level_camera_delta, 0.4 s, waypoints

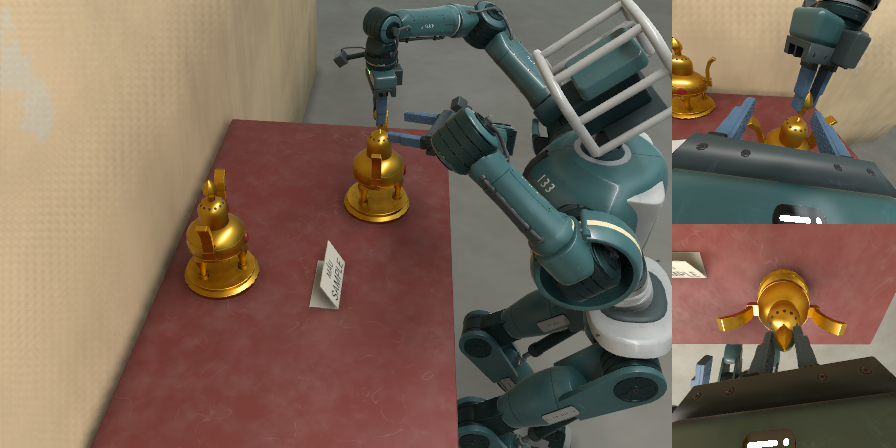R 96 772 1302, 2 100 1, -13 -1 99, 26. L 140 760 1232, -89 11 45, 45 -2 89, 78. Base. Camera 1021, 0 64 77, 100 0 0

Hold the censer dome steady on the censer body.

R500500500500500500474 L514576541503503509500 B500500500
